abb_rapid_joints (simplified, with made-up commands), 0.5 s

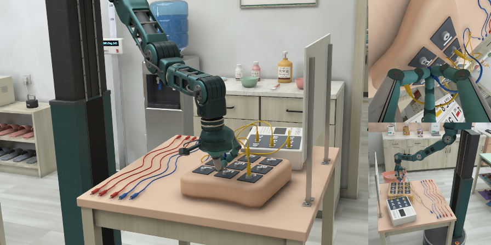R joints 38 45 39 3 -84 -133, 497 -218 114, -3 67 -74, -9 74 67, 5, tips 0 -8 147, 11 6 150, -10 6 150. Torso joints 795. Base. Camera 912 -1449 552, -39 89 -24, 92 39 -4
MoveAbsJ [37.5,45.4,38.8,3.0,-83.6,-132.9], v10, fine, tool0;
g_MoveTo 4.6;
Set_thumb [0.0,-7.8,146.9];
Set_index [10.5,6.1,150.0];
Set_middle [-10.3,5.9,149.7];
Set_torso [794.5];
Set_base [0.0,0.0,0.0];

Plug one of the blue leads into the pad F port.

MoveAbsJ [37.5,45.9,36.4,3.0,-81.6,-133.0], v20, fine, tool0;
g_MoveTo 0.0;
Set_thumb [0.0,-7.7,146.8];
Set_index [-0.2,0.3,144.0];
Set_middle [-0.1,0.1,143.7];
